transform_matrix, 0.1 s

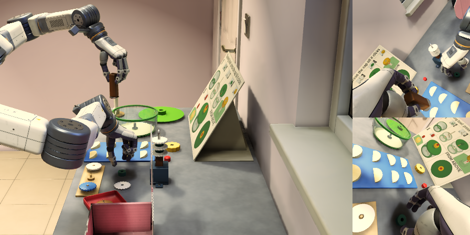R 479 146 54, 0 0 -100, 65 76 0, 36, tips 15 21 124, 24 72 125, 7 73 125, -10 40 66, -21 39 60. L 449 325 266, 0 0 -100, -91 42 0, 18, tips 15 -30 124, 24 -63 125, 6 -63 125, -10 -43 56, -22 -42 51. Base. Camera 622 -1368 736, 2 94 -34, 100 -2 0
right matrix: -0.764 0.645 -0.001 0.479 0.645 0.764 0.002 0.146 0.002 0.001 -1.000 0.054; gripper: 0.036; thumb: 0.015 0.021 0.124; index: 0.024 0.072 0.125; middle: 0.007 0.073 0.125; ring: -0.010 0.040 0.066; little: -0.021 0.039 0.060
left matrix: -0.420 -0.907 0.004 0.449 -0.907 0.420 0.001 0.325 -0.003 -0.004 -1.000 0.266; gripper: 0.018; thumb: 0.015 -0.030 0.124; index: 0.024 -0.063 0.125; middle: 0.006 -0.063 0.125; ring: -0.010 -0.043 0.056; little: -0.022 -0.042 0.051
base: 0.000 0.000 0.000

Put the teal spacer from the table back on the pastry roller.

right matrix: -0.764 0.646 0.000 0.478 0.646 0.764 0.002 0.145 0.001 0.001 -1.000 0.044; thumb: 0.015 0.022 0.124; middle: 0.006 0.073 0.125
left gripper: 0.003; thumb: 0.017 -0.048 0.118; index: 0.022 -0.053 0.121; middle: 0.006 -0.056 0.122
